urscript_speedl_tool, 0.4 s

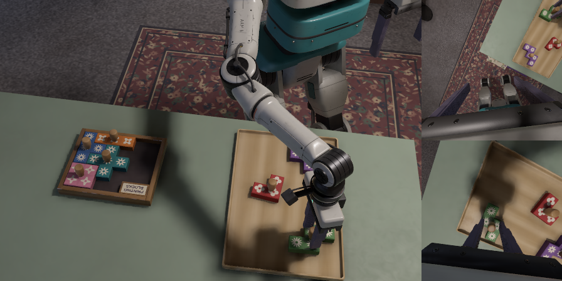R 238 1053 581, 0 100 0, -17 0 99, 44. L 463 816 980, 0 100 0, -90 0 -44, 128. Base. Camera 1098, 0 77 63, 100 0 0

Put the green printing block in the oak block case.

speedl(in_tool([0.001, 0.000, 0.001, 0.00, 0.00, 0.00]), a=5) # right
rq_move(255) # right
speedl(in_tool([0.000, 0.000, 0.000, 0.00, 0.00, 0.00]), a=5) # left
rq_move(0) # left
set_base([0.000, 0.000, 0.000])
